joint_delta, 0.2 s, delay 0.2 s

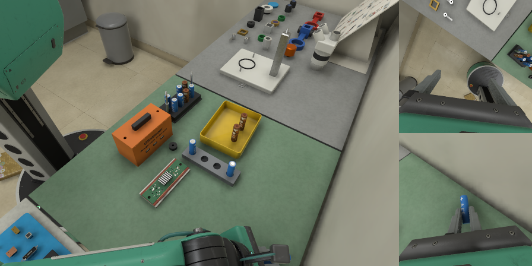R joints 81 49 -94 72 -89 33 -4, 820 -355 36, 63 30 -71, 43 -90 0, 17. L joints 120 70 -94 109 108 -109 42, 479 402 305, 0 0 -100, 0 -100 0, 110. Torso joints 528. Camera 686 -494 582, -10 62 -78, 98 19 3

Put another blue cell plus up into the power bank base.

R533578460681360499683492 L502498501497502497500500 T497
